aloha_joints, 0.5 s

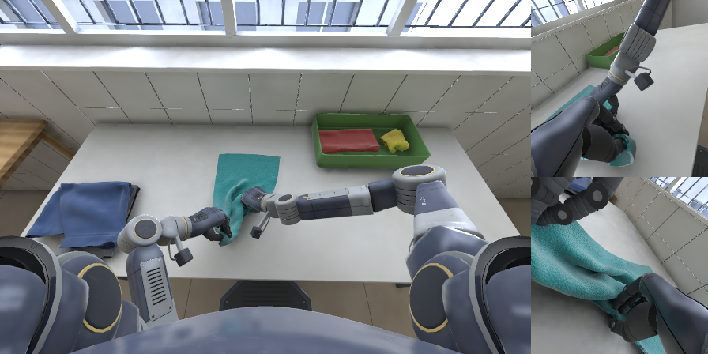R joints 26 57 -124 92 1 -33 72, 395 57 798, 11 13 -99, 63 76 17, 12, tips 15 33 125, 21 60 126, 4 60 125, -12 61 121, -27 63 109. L joints 26 -25 -3 126 45 -93 -50, 265 116 898, -14 -32 -94, -78 62 -9, 0, tips 16 -37 125, 21 -50 125, 2 -48 126, -13 -47 122, -27 -49 109. Torso joints 641. Base. Head 0 58. Camera 100 0 1488, 53 0 -85, 0 -100 0
[0.448, -0.440, -0.051, 2.206, 0.778, -1.628, -0.865, 0.00, 0.016, -0.037, 0.125, 0.021, -0.050, 0.125, 0.002, -0.048, 0.126, -0.013, -0.047, 0.122, -0.027, -0.049, 0.109, 0.451, 1.000, -2.162, 1.597, 0.010, -0.575, 1.255, 0.13, 0.015, 0.033, 0.125, 0.021, 0.060, 0.126, 0.004, 0.060, 0.125, -0.012, 0.061, 0.121, -0.027, 0.063, 0.109, 0.641, 0.000, 0.000, 0.000, 0.000, 1.011]

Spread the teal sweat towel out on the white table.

[0.447, -0.437, -0.052, 2.206, 0.777, -1.630, -0.862, 0.00, 0.019, -0.071, 0.108, 0.019, -0.030, 0.116, 0.005, -0.037, 0.120, -0.013, -0.047, 0.122, -0.027, -0.049, 0.109, 0.530, 0.905, -2.154, 1.574, -0.151, -0.526, 1.271, 0.00, 0.015, 0.042, 0.125, 0.021, 0.049, 0.125, 0.004, 0.051, 0.126, -0.013, 0.052, 0.121, -0.028, 0.055, 0.109, 0.641, 0.000, 0.000, 0.000, 0.001, 1.011]
